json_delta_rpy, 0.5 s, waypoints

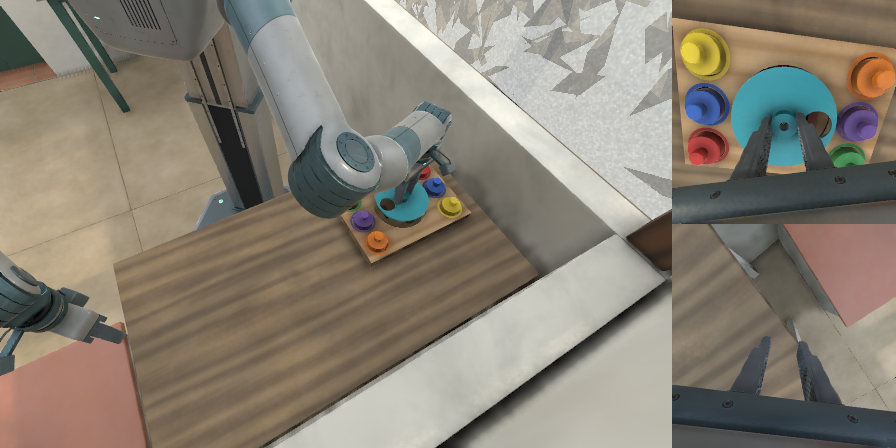R 657 73 99, 0 0 -100, -5 -100 0, 38. L 132 630 77, 0 0 -100, 84 -54 0, 34. Base. Camera 681 547 804, -49 -9 -87, -23 97 3

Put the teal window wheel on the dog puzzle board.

{"right": {"position": {"x": 0.0, "y": -0.2, "z": -0.1}}, "left": {"position": {"x": 0.2, "y": 0.5, "z": -8.1}, "grip": 0.23}}
